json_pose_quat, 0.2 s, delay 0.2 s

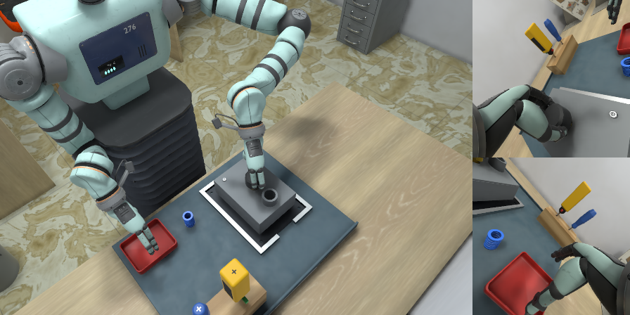R 407 -215 103, -1 0 -100, 100 0 -1, 81, tips 13 -10 103, 18 89 104, 3 90 105. L 486 80 135, -1 0 -100, -89 45 1, 37, tips 13 -15 105, 18 -65 106, 3 -64 105. Base. Camera 864 -262 877, -49 37 -79, 66 75 -5
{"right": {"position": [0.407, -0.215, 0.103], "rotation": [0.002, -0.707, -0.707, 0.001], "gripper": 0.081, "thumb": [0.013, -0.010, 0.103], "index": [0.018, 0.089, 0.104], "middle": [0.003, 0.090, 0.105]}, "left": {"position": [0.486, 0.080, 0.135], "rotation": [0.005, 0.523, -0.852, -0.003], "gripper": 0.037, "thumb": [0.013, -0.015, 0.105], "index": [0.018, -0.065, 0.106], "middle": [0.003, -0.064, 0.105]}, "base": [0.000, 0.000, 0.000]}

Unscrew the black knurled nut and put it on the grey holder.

{"left": {"rotation": [0.001, 0.819, -0.573, -0.003], "gripper": 0.023, "thumb": [0.014, -0.018, 0.104], "index": [0.018, -0.061, 0.105], "middle": [0.003, -0.062, 0.105]}}
